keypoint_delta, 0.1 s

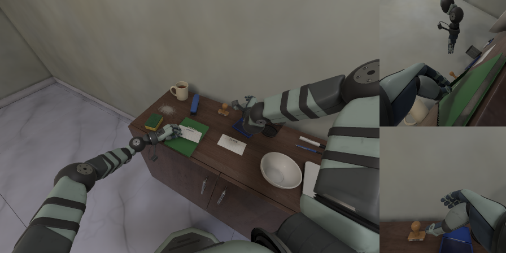R 238 445 529, -31 58 76, 80 -28 53, 66, tips 13 0 105, 18 78 105, 3 79 105, -11 79 102. L -50 573 447, 70 61 36, -54 79 -30, 1, tips 12 -30 104, 17 -43 105, 3 -44 104, -10 -44 101. Camera 1394, 0 76 65, 100 0 0

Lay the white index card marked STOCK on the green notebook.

R500500500504499502496501498t500500500i500500500m500500500r500500500 L500500500498503499503496502t500502500i501497500m500496500r500496500
